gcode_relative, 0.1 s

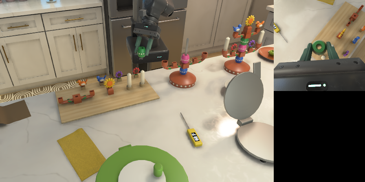R 636 -164 1133, 50 -36 -79, -59 -81 0, 40. Base. Camera 1571 -359 1613, -79 15 -59, 18 98 0

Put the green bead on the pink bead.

G91 G1 X-7.8 Y21.5 Z8.3 A0.1 B-0.2 C0.4 S0.0
